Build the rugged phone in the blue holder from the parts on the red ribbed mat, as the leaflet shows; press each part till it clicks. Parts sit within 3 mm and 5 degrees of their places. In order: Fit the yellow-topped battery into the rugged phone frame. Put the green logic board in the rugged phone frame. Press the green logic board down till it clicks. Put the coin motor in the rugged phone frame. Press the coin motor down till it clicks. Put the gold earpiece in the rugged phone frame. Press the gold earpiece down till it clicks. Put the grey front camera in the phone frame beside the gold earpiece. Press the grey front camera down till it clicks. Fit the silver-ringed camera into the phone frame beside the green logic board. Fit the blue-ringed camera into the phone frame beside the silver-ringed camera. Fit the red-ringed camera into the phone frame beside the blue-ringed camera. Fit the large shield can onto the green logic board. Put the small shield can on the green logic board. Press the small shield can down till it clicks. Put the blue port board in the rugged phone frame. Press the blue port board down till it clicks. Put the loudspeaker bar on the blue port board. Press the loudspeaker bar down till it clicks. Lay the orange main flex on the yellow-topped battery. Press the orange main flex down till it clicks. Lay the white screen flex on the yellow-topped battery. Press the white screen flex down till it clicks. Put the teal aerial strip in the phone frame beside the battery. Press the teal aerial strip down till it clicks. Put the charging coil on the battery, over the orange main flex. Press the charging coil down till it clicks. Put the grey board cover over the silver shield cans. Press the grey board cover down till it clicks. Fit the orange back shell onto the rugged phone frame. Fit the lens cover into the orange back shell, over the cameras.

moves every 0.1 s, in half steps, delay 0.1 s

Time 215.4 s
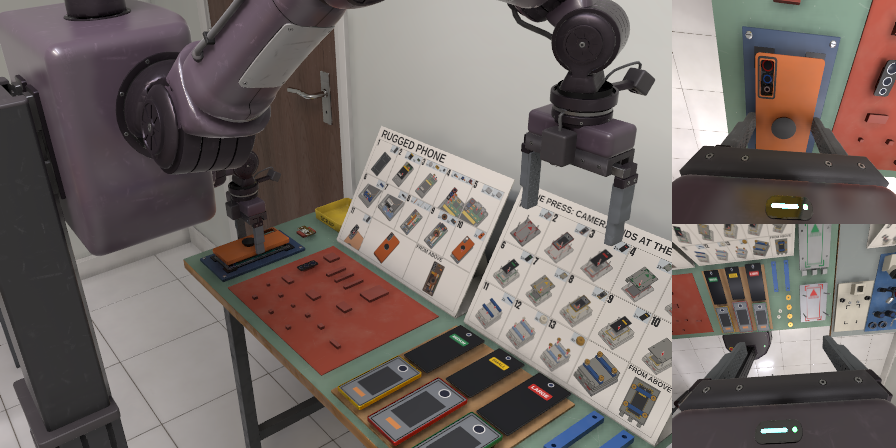C528 R564602433500600500558500418110e503514390 L436705610500600500559500419079e396637532

L497512501
L498512499
L499512497
L498510496
L496514495
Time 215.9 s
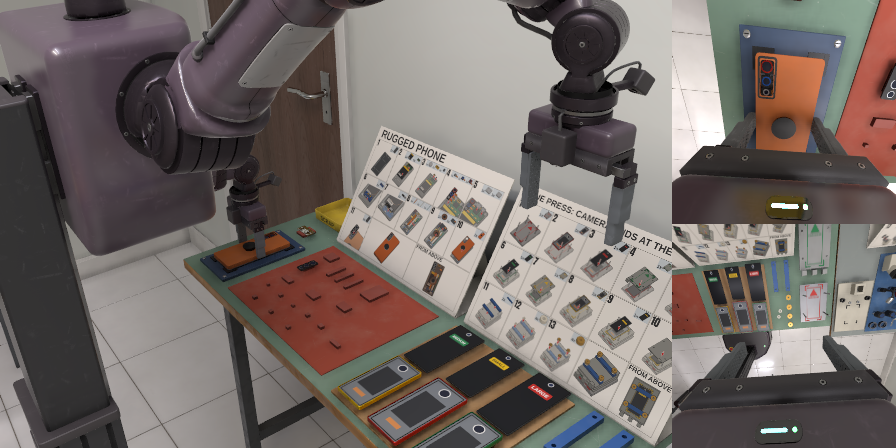C528 R564602432500600500558500418110e503514390 L436708610500600501559500419079e395637534

L497520493
L495524492
hold
hold
L496514495
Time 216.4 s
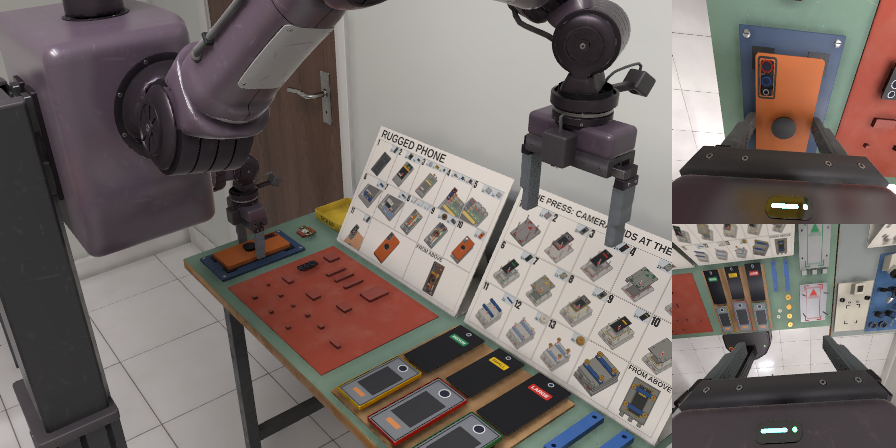C528 R564602432500600500558500418110e504514390 L436708610501600501559501419079e395637534

L497506498497500501510
L497504498497500501505
hold
hold
hold
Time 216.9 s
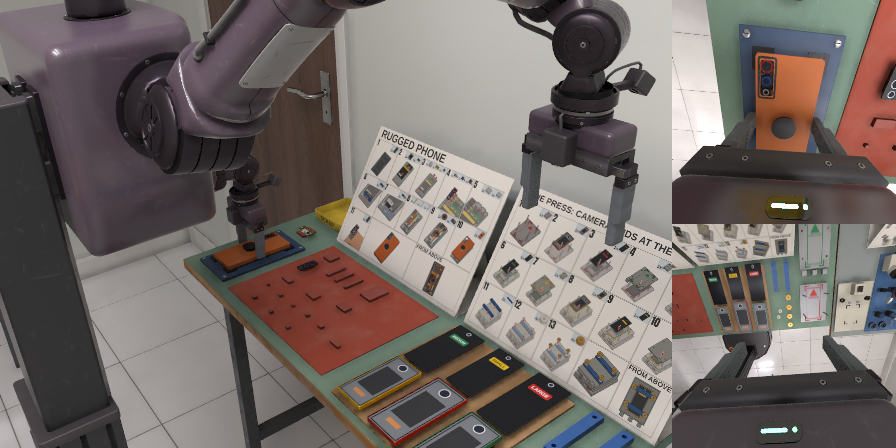C528 R564602433500600500558500418110e503514390 L436708610500600501559500419081e395637534

hold
hold
L500494500
L500488500
L500482500
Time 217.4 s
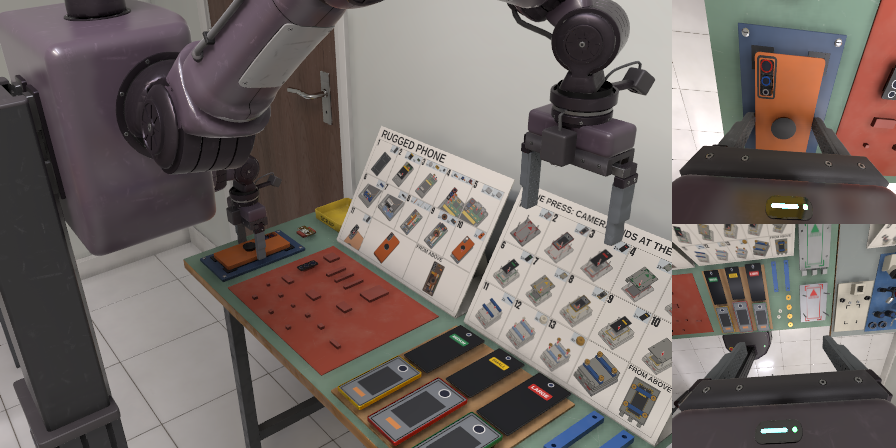C528 R564602433500600500558500418110e503514390 L436708610500600500559500419084e395637534

L501478498500500500460
L519476489500500500460
L539476477500500500460
L565484463
L583494454500498500500
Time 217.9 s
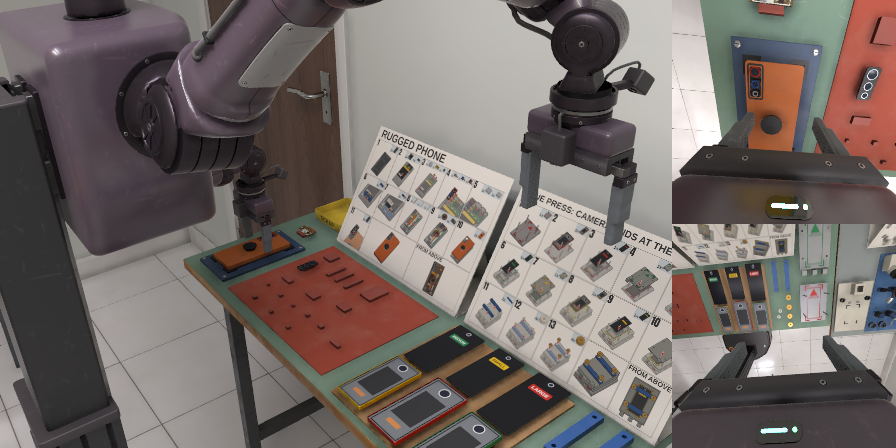C528 R564602433500600500558500418110e503514390 L443702607500600500559500419081e397637532

L588500450500498500460
L584506452500498500473
L575510458
L561510465
L540506476
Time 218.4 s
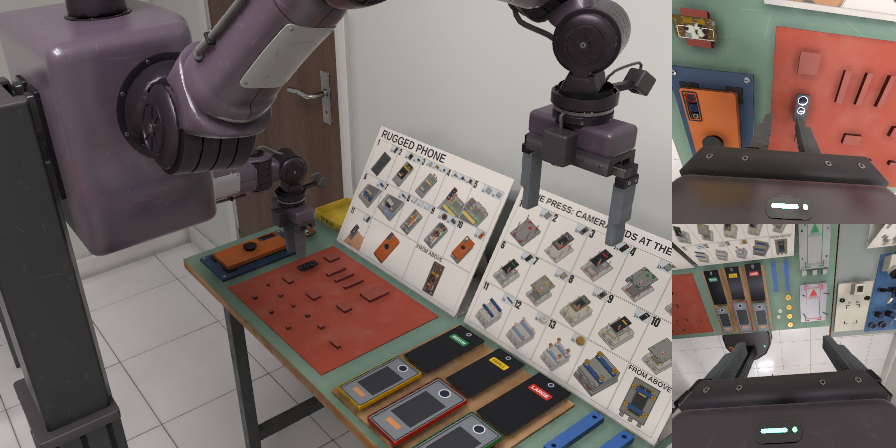C528 R564602432500600500558500418110e503514390 L464703595499600500560500420032e402637532

L520504487
L508502495
hold
hold
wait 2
L498508499500502500500
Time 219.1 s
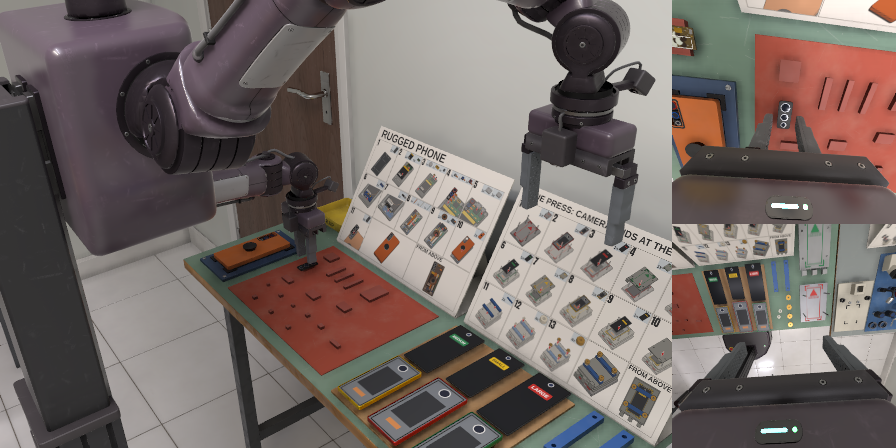C528 R564602432500600500558500418110e503514390 L470705592500600500560500420032e405637533

L498516499499504497500
L497518501
L497516501500502500500
L497510501
L497506501
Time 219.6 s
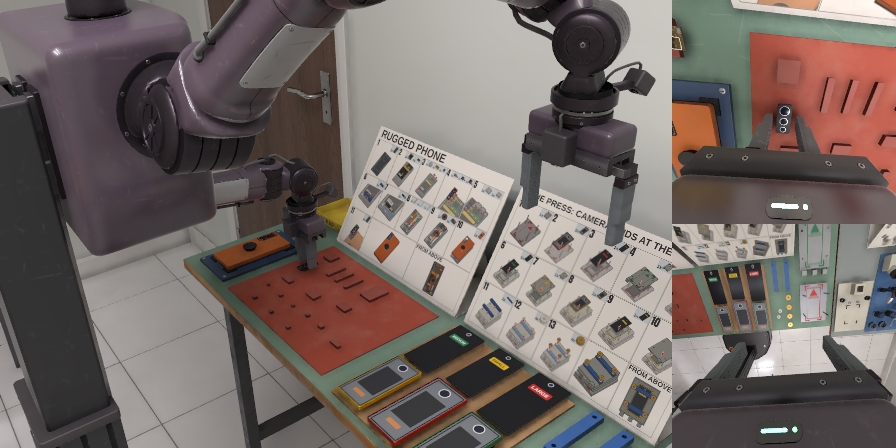C528 R564602432500600500558500418110e503514390 L471709592501600500558499418032e404636533

hold
hold
L498498499500500500480
hold
hold
L497500501
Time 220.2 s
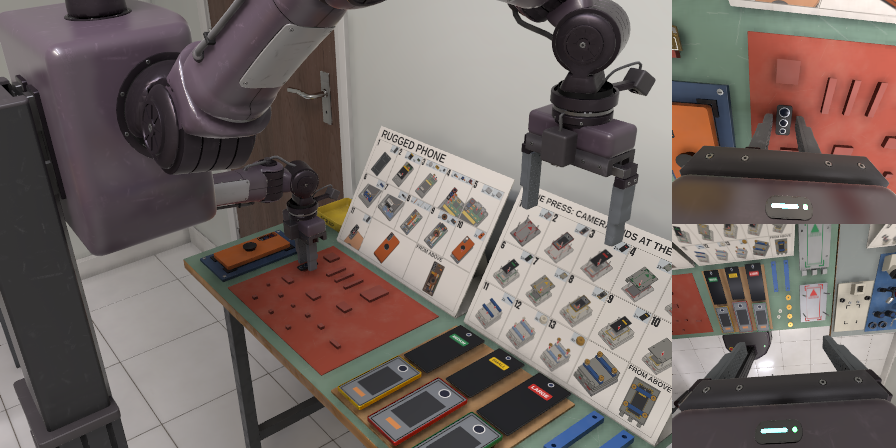C528 R564602432500600500558500418110e503514390 L471709592500600500558500418031e404636534

hold
hold
L497498501
L497490501
L495480504
L484472518
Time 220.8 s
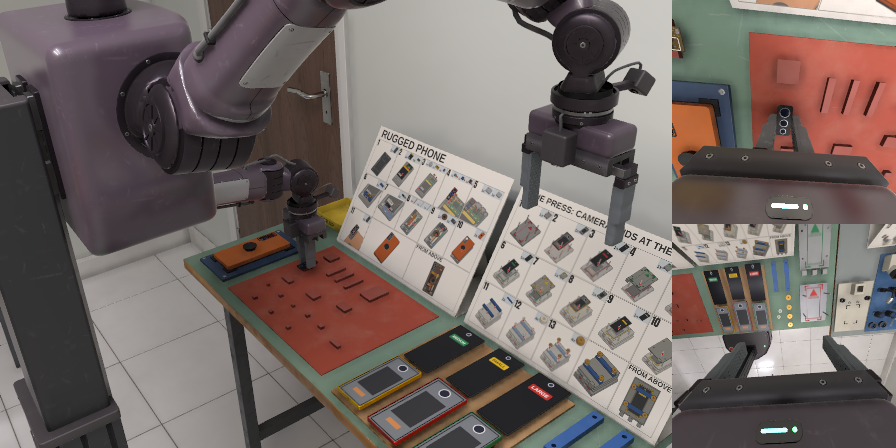C528 R564602433500600500558500418110e503514390 L471708592500600500558500418021e404636534

L468472534
L451482557
L438492577
L431498584
L432498582
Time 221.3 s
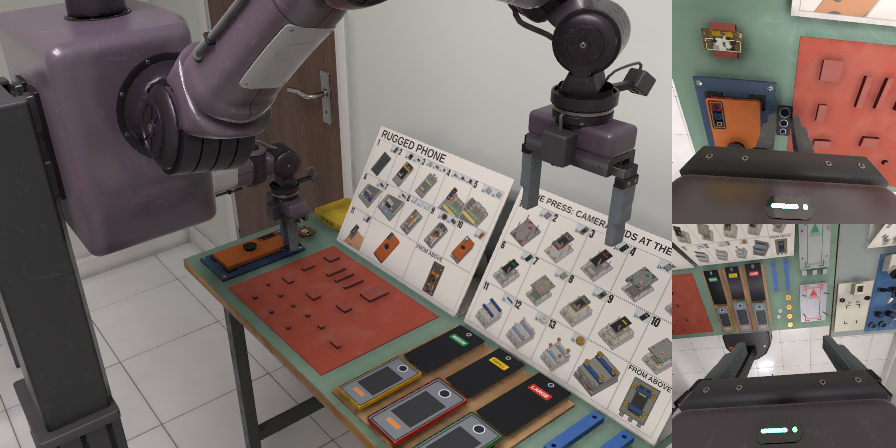C528 R564602432500600500558500418110e503514390 L459703606500600500558499418021e404636536

L435498577
L445498567
L462500544
L479498525
L490498508
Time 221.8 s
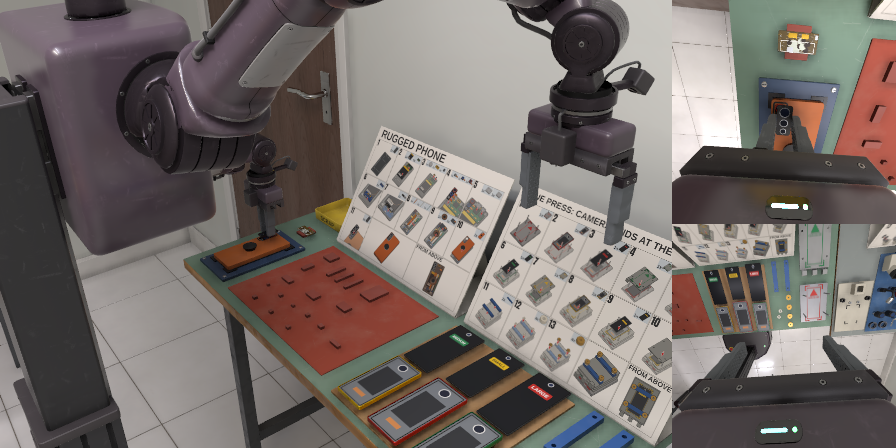C528 R564602433500600500558500418110e503514390 L445703623500600499558499418021e402632547

hold
hold
hold
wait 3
L497504501500498500500
L497508501
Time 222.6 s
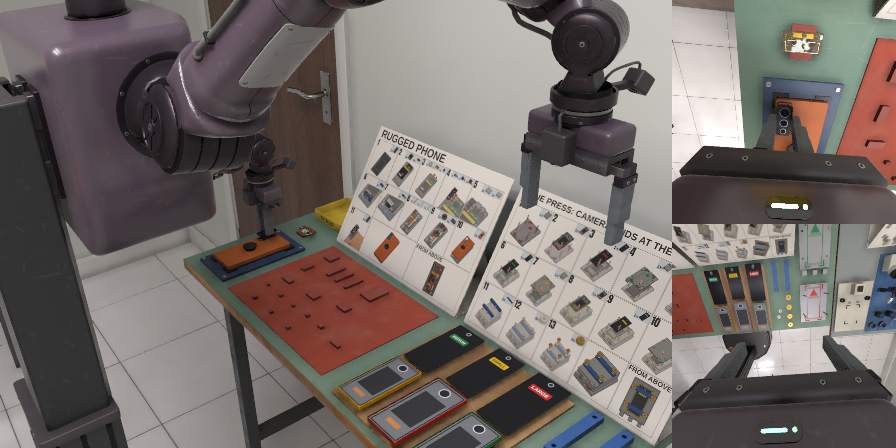C528 R564602433500600500558500418110e503514390 L444704624500600500558500418021e402632548

L497510501
L498510499
L498510499
L498510496
L498510496
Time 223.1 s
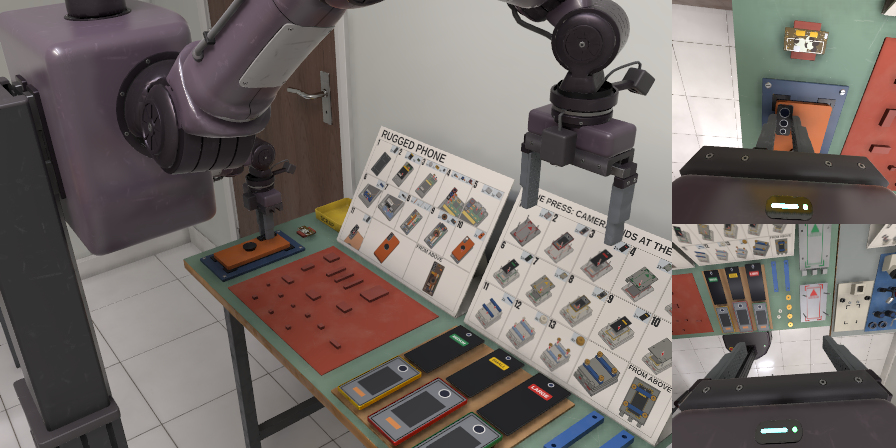C528 R564602433500600500558500418110e503514390 L444706624500600500558500419021e402632548

L496514495
L497520493
L495524492
hold
hold
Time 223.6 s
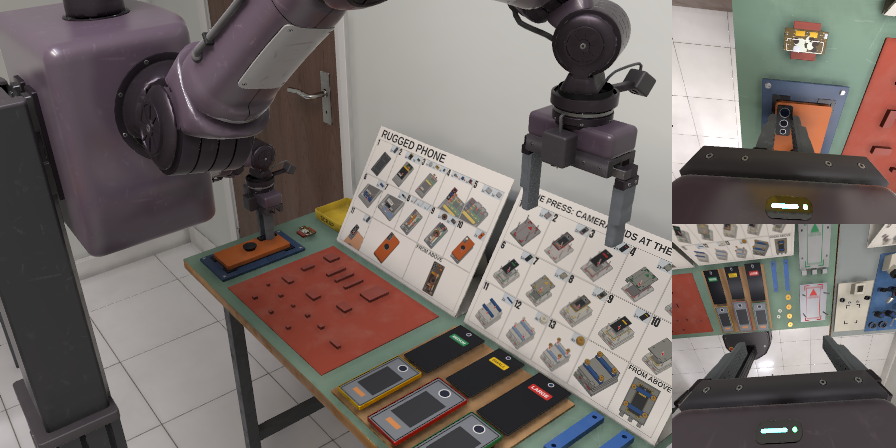C528 R564602432500600500558500418110e503514390 L444707624500600501559501419021e401632549

L496514495
L497506498497500501510
L497504498498500499505
hold
hold
hold
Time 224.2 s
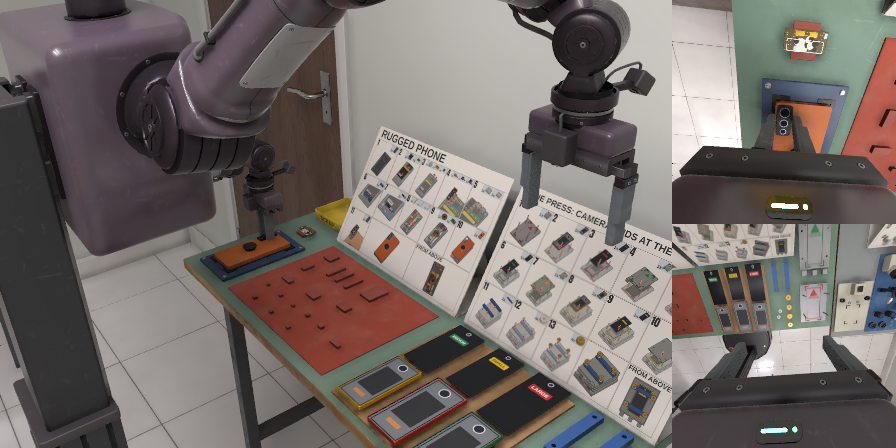C528 R564602433500600500558500418110e503514390 L444707624501600500559500419023e401632548

L498496496
L498490499
L499484502
L497480501500500500540
L493474496500500500540
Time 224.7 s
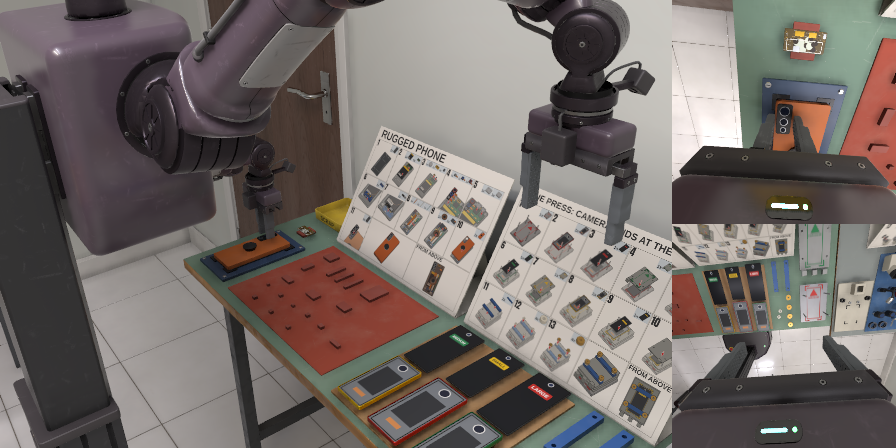C528 R564602433500600500558500418110e503514390 L444705624501600500559499419026e402632548

L486468489500500500540
L479466484500500500540
L475470484500500500540
L480480487500500500540
L488490492499500502538
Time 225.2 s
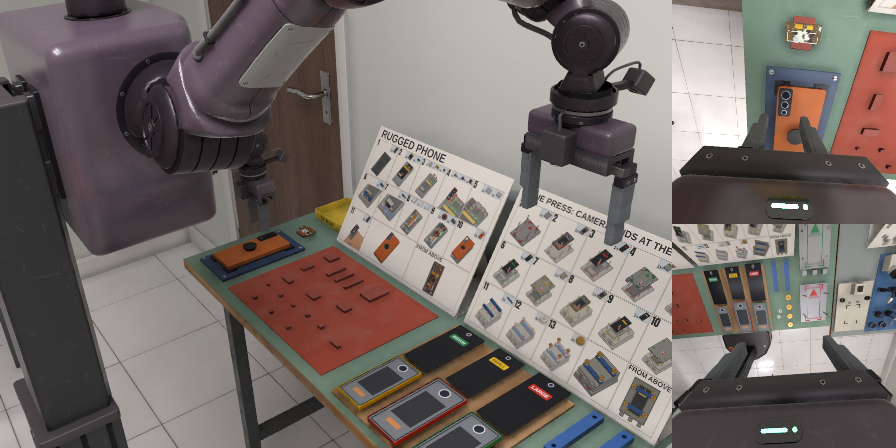C528 R564602433500600500558500418110e503514390 L440697621501600500558500419052e401634542

hold
L498498499500500500500
hold
L498500499
hold
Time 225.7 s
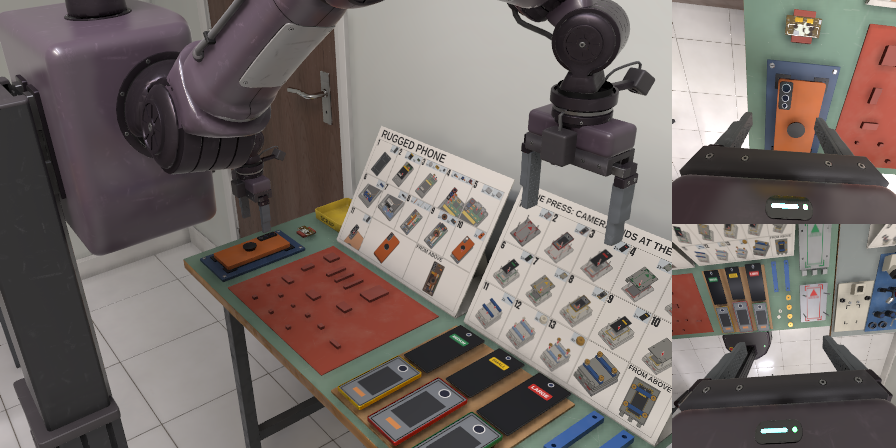C528 R564602433500600500558500418110e503514390 L439696620500600500559500419090e401635541

hold
hold
hold
hold
hold
